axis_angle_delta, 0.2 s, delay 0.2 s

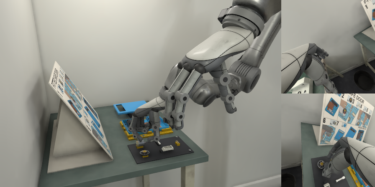R 656 -249 51, 14 13 -98, 70 -71 0, 5, tips 17 35 122, 19 66 124, 7 47 80, -11 43 72. L 673 49 252, 0 0 -100, -100 0 0, 104, tips 9 10 133, 25 -112 135, 6 -113 135, -11 -113 131. Base. Camera 924 383 410, -36 -89 -29, -92 39 -4

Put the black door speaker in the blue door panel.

right position: 0.3 0.5 -1.2; rotation: 0.02 0.14 -0.99 0.5; gripper: 0.5; thumb: 0.0 0.0 0.0; index: 0.0 0.0 -0.1; middle: 0.0 0.0 0.0; ring: 0.0 0.0 0.1
left position: 0.0 0.0 0.0
base: 0.0 0.0 0.0
